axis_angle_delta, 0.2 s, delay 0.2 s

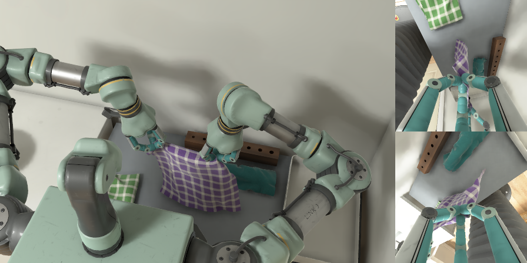R 423 -115 248, 10 20 -97, -97 -20 -14, 0, tips 0 -8 142, 7 0 142, -8 3 143. L 422 51 245, 10 -27 -96, 94 34 0, 0, tips 0 9 144, 1 -4 142, -8 -1 143. Camera -302 -239 1205, 63 15 -76, 24 -97 0

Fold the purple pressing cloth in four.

right position: -2.6 0.0 2.9; rotation: 0.39 0.82 0.42 2.1; gripper: 1.4; thumb: 0.0 1.5 -0.9; index: -2.2 -0.9 -1.7; middle: 2.4 -1.2 -1.9
left position: -2.5 0.1 3.0; rotation: -0.32 0.80 0.51 2.6; gripper: 1.9; thumb: 0.0 -2.0 -1.3; index: -2.0 1.5 -1.9; middle: 2.6 1.1 -2.0
